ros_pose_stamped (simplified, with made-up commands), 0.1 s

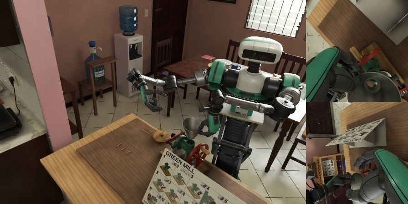R 487 -395 450, -10 99 -4, 66 3 -75, 53, tips 15 13 124, 23 81 126, 6 81 125, -10 40 66, -21 39 60. L 453 -180 311, -28 -55 -79, -41 -67 62, 0, tips 17 -38 124, 24 -51 125, 7 -50 124, -10 -43 56, -22 -42 51. Base. Camera 1381 -63 1026, -78 -34 -52, -41 91 4
right_pose: {position: {x: 0.4874, y: -0.3950, z: 0.4501}, orientation: {x: -0.662, y: -0.289, z: -0.212, w: 0.658}}
right_gripper: {position: 0.0532}
right_thumb: {thumb_x: 0.0149, thumb_y: 0.0128, thumb_z: 0.1244}
right_index: {index_x: 0.0232, index_y: 0.0806, index_z: 0.1256}
right_middle: {middle_x: 0.0059, middle_y: 0.0813, middle_z: 0.1254}
right_ring: {ring_x: -0.0098, ring_y: 0.0403, ring_z: 0.0657}
right_little: {little_x: -0.0209, little_y: 0.0389, little_z: 0.0596}
left_pose: {position: {x: 0.4535, y: -0.1800, z: 0.3109}, orientation: {x: 0.913, y: -0.245, z: -0.065, w: 0.321}}
left_gripper: {position: 0.0000}
left_thumb: {thumb_x: 0.0166, thumb_y: -0.0383, thumb_z: 0.1240}
left_index: {index_x: 0.0237, index_y: -0.0507, index_z: 0.1253}
left_middle: {middle_x: 0.0072, middle_y: -0.0503, middle_z: 0.1243}
left_ring: {ring_x: -0.0103, ring_y: -0.0425, ring_z: 0.0561}
left_little: {little_x: -0.0220, little_y: -0.0418, little_z: 0.0510}
base: {forward: 0.0000, left: 0.0000, turn_left: 0.000}

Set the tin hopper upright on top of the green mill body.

right_pose: {position: {x: 0.4873, y: -0.3947, z: 0.4503}, orientation: {x: -0.662, y: -0.289, z: -0.212, w: 0.658}}
right_gripper: {position: 0.0533}
right_thumb: {thumb_x: 0.0149, thumb_y: 0.0129, thumb_z: 0.1244}
right_index: {index_x: 0.0232, index_y: 0.0808, index_z: 0.1256}
right_middle: {middle_x: 0.0058, middle_y: 0.0816, middle_z: 0.1253}
right_ring: {ring_x: -0.0099, ring_y: 0.0405, ring_z: 0.0657}
right_little: {little_x: -0.0211, little_y: 0.0389, little_z: 0.0590}
left_pose: {position: {x: 0.4528, y: -0.1790, z: 0.3032}, orientation: {x: 0.913, y: -0.257, z: -0.023, w: 0.315}}
left_thumb: {thumb_x: 0.0219, thumb_y: -0.0652, thumb_z: 0.1118}
left_index: {index_x: 0.0207, index_y: -0.0403, index_z: 0.1207}
left_middle: {middle_x: 0.0044, middle_y: -0.0359, middle_z: 0.1153}
left_ring: {ring_x: -0.0100, ring_y: -0.0418, ring_z: 0.0561}
left_little: {little_x: -0.0216, little_y: -0.0419, little_z: 0.0511}
base: {forward: 0.0000, left: 0.0001, turn_left: 0.000}
